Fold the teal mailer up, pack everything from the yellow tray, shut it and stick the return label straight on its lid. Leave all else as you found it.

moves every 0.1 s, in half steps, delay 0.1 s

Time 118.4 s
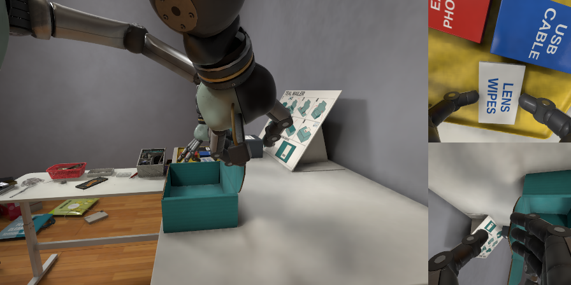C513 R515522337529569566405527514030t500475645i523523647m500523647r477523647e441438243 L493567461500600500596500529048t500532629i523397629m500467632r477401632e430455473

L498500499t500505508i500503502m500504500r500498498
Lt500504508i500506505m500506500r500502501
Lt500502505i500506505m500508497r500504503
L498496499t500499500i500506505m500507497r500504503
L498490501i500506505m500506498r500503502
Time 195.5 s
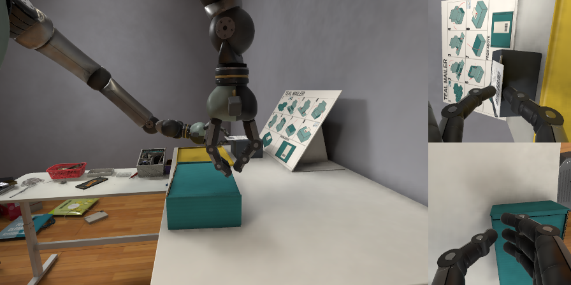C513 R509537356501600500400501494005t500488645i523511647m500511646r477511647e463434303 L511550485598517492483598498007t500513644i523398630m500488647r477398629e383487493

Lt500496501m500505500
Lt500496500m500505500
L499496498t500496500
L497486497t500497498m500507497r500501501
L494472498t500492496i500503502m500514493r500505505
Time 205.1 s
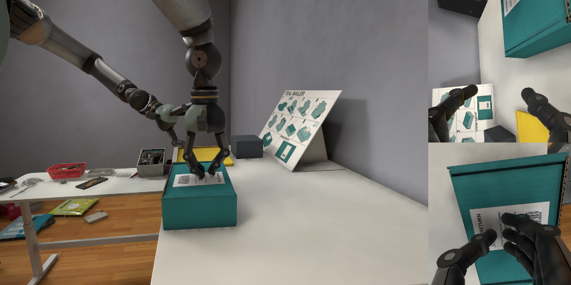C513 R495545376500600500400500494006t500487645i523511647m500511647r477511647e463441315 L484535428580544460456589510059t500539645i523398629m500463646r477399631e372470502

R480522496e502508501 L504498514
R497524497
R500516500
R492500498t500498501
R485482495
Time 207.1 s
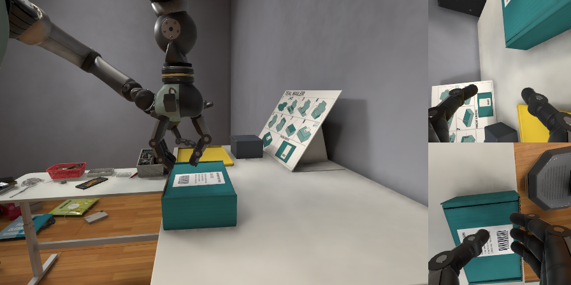C513 R484535359500600500400500494031t500475645i523524647m500524647r477524647e462433295 L486535434579545458456589511059t500539645i523398629m500462646r477399631e372469503

R507490416t500489500i500511500m500511500r500511500
R505492430i500507500
R504492447
R502494465
hold
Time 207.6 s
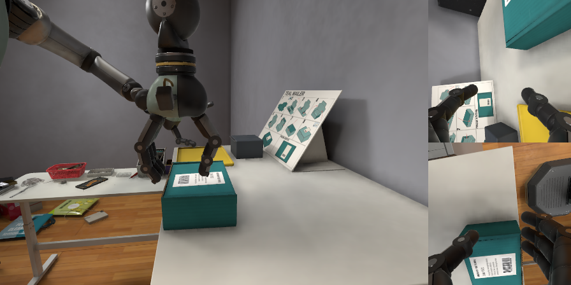C513 R487533339500600500400500494058t500462645i523537647m500537647r477538647e459431277 L486535434579545458456589511059t500539645i523398629m500462646r477399631e371469503

hold
hold
hold
hold
L495496496
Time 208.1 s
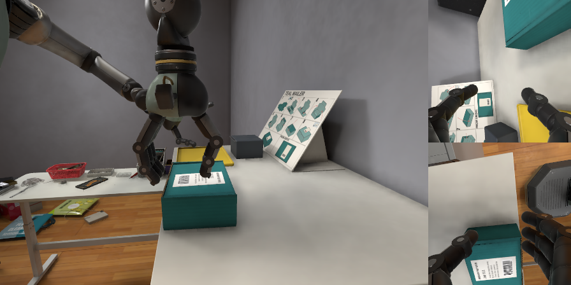C513 R487532338500600500400500494059t500461645i523538647m500538647r477538647e458431276 L486535435579545458456589511059t500539645i523398629m500462646r477399631e371469503

hold
hold
hold
hold
hold
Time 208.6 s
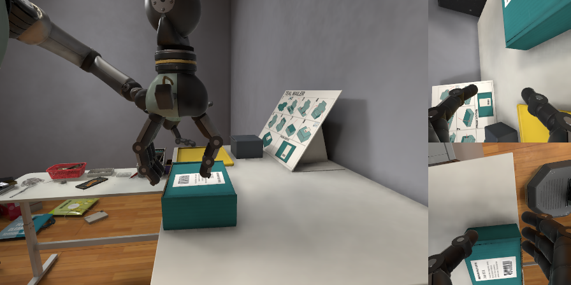C513 R487532338500600500400500494059t500461645i523538647m500538647r477538647e458431276 L486535434579545458456589511059t500539645i523398629m500462646r477399631e371469503

hold
hold
hold
hold
hold
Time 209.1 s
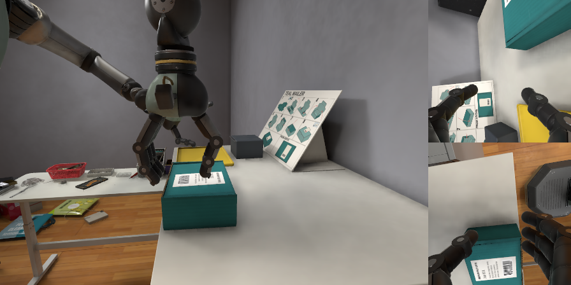C513 R487532338500600500400500494059t500461645i523538647m500538647r477538647e458431276 L486535434579545458456589511059t500539645i523398629m500462646r477399631e371469503

done
